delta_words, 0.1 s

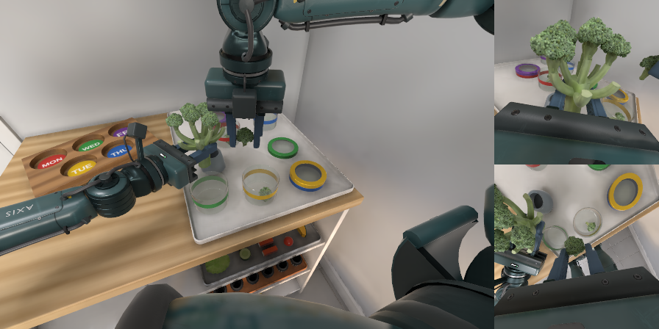R -4 231 312, -2 100 8, 100 2 -4, 32. L -96 297 384, 62 10 78, 78 0 -62, 33. Base. Head -21 43. Camera 1263, 0 68 73, 100 0 0

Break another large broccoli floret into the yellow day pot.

R right 25 down 46 near 3 tipaway 2 ccw 10 close 11 L right 0 tipaway 0 close 13 B500500500
